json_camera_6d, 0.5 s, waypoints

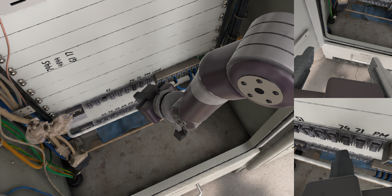R -19 0 792, -49 -11 87, 67 -68 29, 0. L 5 372 477, -34 -32 88, 88 -43 19, 94. Camera 1522, -5 -41 -91
{"right": {"position": [-0.019, 0.000, 0.792], "rotation": [-0.558, -0.722, -0.409, 0.672, -0.682, 0.288], "gripper": 0.000}, "left": {"position": [0.005, 0.372, 0.477], "rotation": [-0.316, -0.847, -0.427, 0.885, -0.426, 0.189], "gripper": 0.094}}

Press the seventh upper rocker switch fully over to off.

{"right": {"position": [-0.028, -0.011, 0.798], "rotation": [-0.558, -0.722, -0.409, 0.672, -0.682, 0.288], "gripper": 0.000}, "left": {"position": [0.005, 0.372, 0.477], "rotation": [-0.316, -0.847, -0.428, 0.885, -0.426, 0.190], "gripper": 0.094}}
